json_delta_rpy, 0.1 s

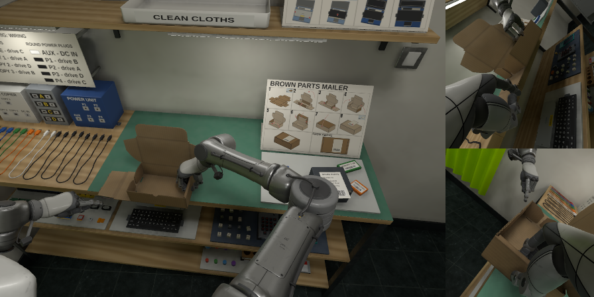R 635 -85 875, 1 2 -100, -8 100 2, 4, tips 18 45 131, 24 66 135, 7 64 135, -11 63 132. L 522 295 831, 39 -7 -92, -57 77 -30, 0, tips 27 -85 102, 31 -118 131, 5 -44 70, -11 -41 64. Base. Camera 54 -270 1661, 71 8 -70, 11 -99 0

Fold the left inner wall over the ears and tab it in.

{"right": {"grip": 0.00, "thumb": {"thumb_x": 0.0, "thumb_y": 0.9, "thumb_z": 0.0}}, "left": {"position": {"x": 6.8, "y": -0.1, "z": -7.5}, "rotation": {"roll": -0.2, "pitch": 0.0, "yaw": 0.1}}}
